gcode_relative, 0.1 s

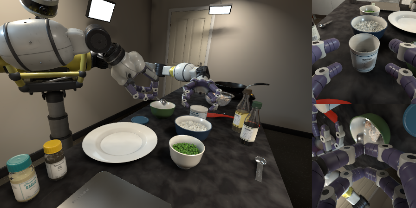R 685 367 153, -2 76 -65, -50 -57 -65, 0, tips 30 -10 233, 29 11 233, -29 10 233, -29 -9 233. L 833 580 100, 55 -76 -34, -81 -58 0, 102, tips 29 64 234, 29 -64 235, -29 -64 234, -29 63 234. Camera 1274 -78 337, -73 60 -33, 61 79 6

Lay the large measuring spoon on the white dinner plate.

T1 G91 G1 X-0.6 Y0.0 Z0.7
T2 G91 G1 X-4.8 Y6.4 Z16.4 A0.0 B0.0 C0.0 S102.3
